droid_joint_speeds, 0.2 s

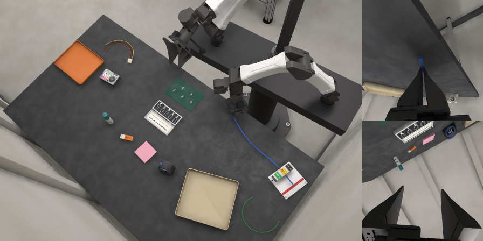R joints -21 -51 157 0 73 29, 345 -331 1015, 97 -4 -26, 18 83 53, 75. L joints 56 39 82 62 122 111, 347 -24 848, 41 34 -85, -79 60 -14, 3. Camera 879 232 2269, -24 -29 -93, -57 81 -10

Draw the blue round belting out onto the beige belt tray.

[0.00, 0.00, 0.00, 0.00, 0.00, 0.00, 0.00, 0.21, 0.00, -0.26, 0.04, -0.06, 0.00, 1.00]
